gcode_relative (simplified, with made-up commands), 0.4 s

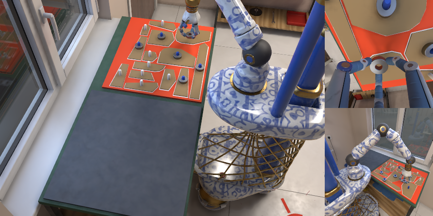R 365 -368 78, -1 1 -100, 73 -68 -1, 37, tips 0 -26 146, 23 13 146, -23 13 146. Base. Camera 233 1060 1233, 12 -61 -78, -98 -20 0

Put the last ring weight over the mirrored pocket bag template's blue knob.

G91 G1 X-10.9 Y-50.6 Z-0.3 A0.0 B-0.2 C-0.9 S22.4
